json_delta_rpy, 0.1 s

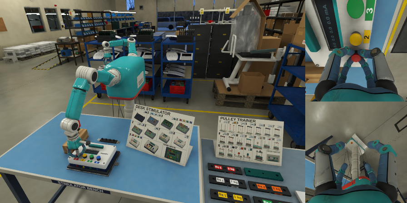R 359 -360 322, -1 0 -100, -100 -1 1, 72, tips 0 -43 123, 43 0 123, 0 43 123, -43 0 123. L 37 758 81, 3 -1 -100, -72 70 -3, 15, tips 0 14 121, 14 0 120, 0 -15 121, -14 0 121. Base. Camera -577 1371 800, 22 -86 -45, -97 -23 -2

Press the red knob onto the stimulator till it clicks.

{"left": {"grip": 0.00, "thumb": {"thumb_x": 0.0, "thumb_y": 12.1, "thumb_z": 10.0}, "index": {"index_x": 16.3, "index_y": 0.0, "index_z": 16.6}, "middle": {"middle_x": 0.0, "middle_y": -16.0, "middle_z": 16.5}, "ring": {"ring_x": -16.0, "ring_y": 0.0, "ring_z": 16.5}}}
